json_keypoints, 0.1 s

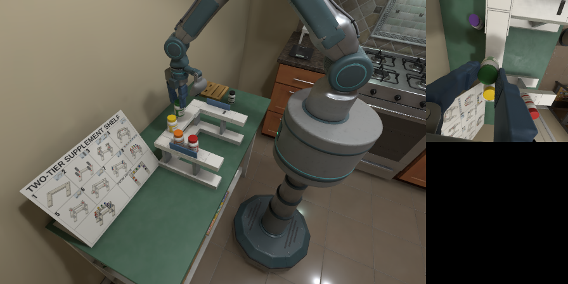R 573 171 260, -1 0 -100, -99 15 1, 34. Base. Camera 124 814 844, 29 -63 -72, -89 -45 4
{"arm": {"points": [573.8, 171.1, 380.0, 599.8, 167.3, 259.9, 546.5, 175.3, 260.2]}, "base": [0.0, 0.0, 0.000]}

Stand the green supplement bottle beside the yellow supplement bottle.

{"arm": {"points": [568.2, 167.1, 364.7, 589.2, 162.4, 244.5, 545.7, 172.1, 244.8]}, "base": [0.0, -0.2, 0.000]}
